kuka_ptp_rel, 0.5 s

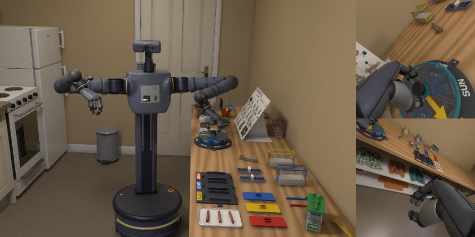R joints 102 79 -80 102 116 -75 -26, 479 -341 233, 2 6 -100, 62 78 6, 15, tips 15 32 124, 23 62 126, 7 62 125, -10 40 66, -22 39 59. L joints 111 71 -117 134 57 -97 119, 425 349 78, 1 -1 -100, -56 -83 0, 34, tips 15 -22 124, 24 -71 126, 7 -71 125, -10 -40 66, -21 -39 60. Torso joints 649. Base. Camera 2262 -282 744, -93 21 -29, 21 98 3

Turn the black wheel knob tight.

R: PTP_REL {A1 -0.01, A2 0.09, A3 0.00, A4 0.12, A5 0.00, A6 0.04, A7 0.02}
R: GRIP(15.5)
L: PTP_REL {A1 -2.21, A2 -11.63, A3 1.30, A4 -13.00, A5 20.61, A6 -11.31, A7 34.50}
L: GRIP(33.5)
